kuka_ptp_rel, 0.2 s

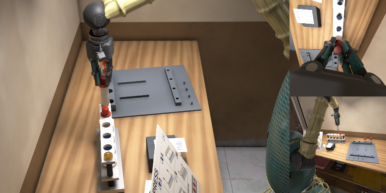R joints 144 -4 35 79 -18 -70 115, 767 110 333, -1 0 -100, 97 23 -1, 23. Torso joints 589. Base. Camera 200 1129 1088, 31 -75 -59, -93 -37 -2

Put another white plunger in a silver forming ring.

PTP_REL {A1 -0.49, A2 -0.94, A3 0.20, A4 0.97, A5 0.16, A6 1.72, A7 0.93}
GRIP(0.3)
SET_torso({t1 -1.4})
